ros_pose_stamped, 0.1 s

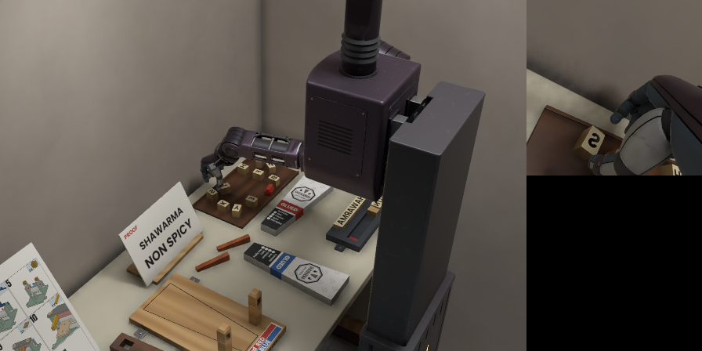R 539 -194 61, 0 0 -100, 96 -28 0, 24, tips 13 14 105, 12 65 105, 5 36 62, -8 34 55, -18 32 50. Base. Camera -364 965 1151, 43 -68 -59, -85 -53 -1
pose: {position: {x: 0.5391, y: -0.1939, z: 0.0605}, orientation: {x: -0.800, y: -0.600, z: 0.001, w: 0.002}}
gripper: {position: 0.0243}
thumb: {thumb_x: 0.0126, thumb_y: 0.0137, thumb_z: 0.1045}
index: {index_x: 0.0124, index_y: 0.0648, index_z: 0.1051}
middle: {middle_x: 0.0048, middle_y: 0.0364, middle_z: 0.0622}
ring: {ring_x: -0.0079, ring_y: 0.0341, ring_z: 0.0552}
little: {little_x: -0.0179, little_y: 0.0324, little_z: 0.0495}
base: {forward: 0.0000, left: 0.0000, turn_left: 0.000}

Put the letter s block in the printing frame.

pose: {position: {x: 0.5450, y: -0.1917, z: 0.0588}, orientation: {x: -0.803, y: -0.596, z: 0.001, w: -0.001}}
gripper: {position: 0.0245}
thumb: {thumb_x: 0.0126, thumb_y: 0.0138, thumb_z: 0.1045}
index: {index_x: 0.0124, index_y: 0.0646, index_z: 0.1051}
middle: {middle_x: 0.0048, middle_y: 0.0365, middle_z: 0.0624}
ring: {ring_x: -0.0079, ring_y: 0.0342, ring_z: 0.0553}
little: {little_x: -0.0177, little_y: 0.0325, little_z: 0.0491}
base: {forward: 0.0000, left: 0.0001, turn_left: 0.000}
